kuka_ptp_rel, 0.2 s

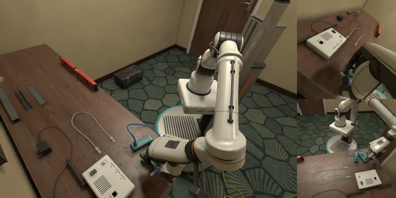R joints -72 43 65 -67 99 89, 404 600 823, 7 9 -99, 80 -60 0, 12, tips 24 43 155, 24 91 157, 9 62 105, -14 57 94, -30 55 84. Torso joints 345. Camera 480 824 1402, -7 -73 -68, -100 3 7

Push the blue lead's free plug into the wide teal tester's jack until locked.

PTP_REL {A1 0.57, A2 1.15, A3 -0.80, A4 0.08, A5 0.51, A6 -1.66}
GRIP(12.2)
